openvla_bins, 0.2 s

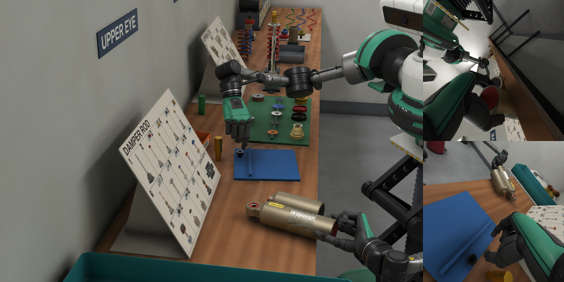R 89 3 1721, -1 92 40, 25 39 -89, 18, tips 15 23 124, 15 70 125, 6 43 75, -9 40 66, -21 39 60. L 269 207 1365, -85 -21 49, -53 31 -79, 49, tips 15 -14 124, 24 -78 126, 6 -77 126, -10 -43 56, -22 -42 51. Base. Camera 767, 0 -92 -40

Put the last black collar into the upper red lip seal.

127 127 145 127 118 124 49 128 128 128 128 128 128 128 128 128 128 128 128 128 128 128 128 128 128 128 128 128 89 128 128 128 128 128 128 128 128 128 128 128 128 128 128 128 128 128 128
